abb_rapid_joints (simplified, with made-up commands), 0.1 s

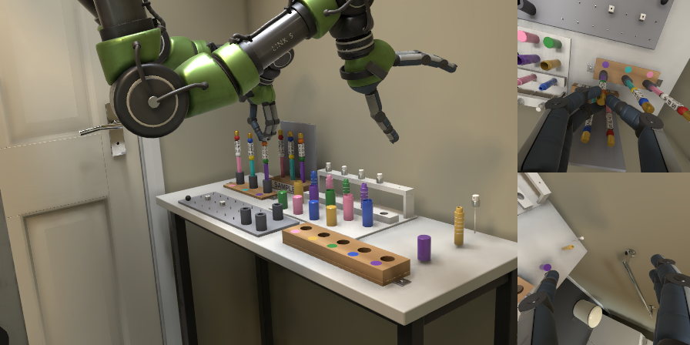R joints 16 2 118 9 -104 13, 578 -349 299, 78 -24 -58, 47 -39 79, 126, tips 0 -75 146, 12 74 147, -12 74 147. L joints -6 33 57 -39 -98 -80, 652 225 169, 0 -1 -100, -12 99 -1, 2, tips 0 10 145, 12 -11 147, -12 -6 146. Torso joints 779. Base. Camera -174 -952 416, 55 80 -24, 81 -58 -7
T_ROB_R: MoveAbsJ [16.2,2.1,117.7,9.0,-103.8,13.4], v10, fine, tool0;
T_ROB_R: g_MoveTo 126.1;
T_ROB_R: Set_thumb [0.0,-74.9,145.6];
T_ROB_R: Set_index [11.5,73.7,146.7];
T_ROB_R: Set_middle [-11.5,73.7,146.7];
T_ROB_L: MoveAbsJ [-6.3,33.3,57.2,-38.8,-98.5,-80.2], v10, fine, tool0;
T_ROB_L: g_MoveTo 1.7;
T_ROB_L: Set_thumb [0.0,10.0,144.8];
T_ROB_L: Set_index [11.5,-11.1,146.6];
T_ROB_L: Set_middle [-11.5,-6.3,145.7];
Set_torso [779.4];
Set_base [0.0,0.0,0.0];

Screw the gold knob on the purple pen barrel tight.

T_ROB_R: Set_index [11.5,73.6,146.8];
T_ROB_R: Set_middle [-11.5,73.6,146.8];
T_ROB_L: MoveAbsJ [-5.9,25.4,70.1,-36.9,-80.3,-110.2], v600, fine, tool0;
T_ROB_L: g_MoveTo 0.0;
T_ROB_L: Set_thumb [0.0,2.3,141.7];
T_ROB_L: Set_index [11.5,-3.8,143.9];
T_ROB_L: Set_middle [-11.5,-2.5,143.9];
Set_base [0.0,0.1,0.0];
